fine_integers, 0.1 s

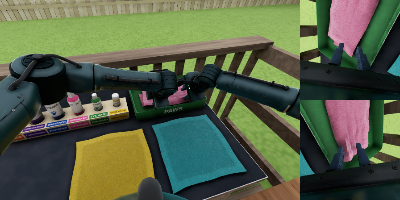R 622 -158 66, 58 14 -80, 78 20 60, 31. L 587 -18 65, 58 15 -80, -78 -21 -60, 31. Base. Head 0 42. Camera 113 0 483, 74 0 -67, 0 -100 0
62205,-15833,6632,16314,20981,6861,3104,58656,-1814,6545,-20502,15752,-5213,3140,0,0,0,-12,7314

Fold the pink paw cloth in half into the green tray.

61530,-15923,8251,16443,21165,6581,3404,57981,-2013,8263,-20649,15902,-4964,3440,-6,22,2,-36,7335
